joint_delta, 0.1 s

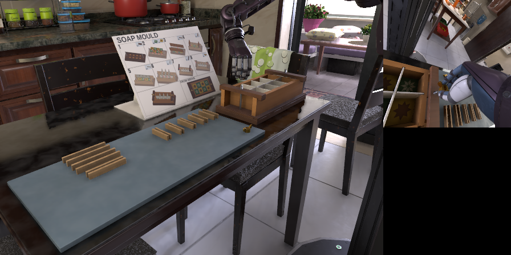R joints 45 101 -74 100 -46 67 72, 272 -406 908, -1 1 -100, 3 100 1, 11, tips 13 25 104, 18 49 105, 3 49 106, -11 44 102, -23 46 92. Torso joints 673. Base. Camera 719 471 1166, -27 -87 -42, -96 30 -1

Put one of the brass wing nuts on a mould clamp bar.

R493492492492498491492489t500507499i500497499m500498499r500499499 B500500500
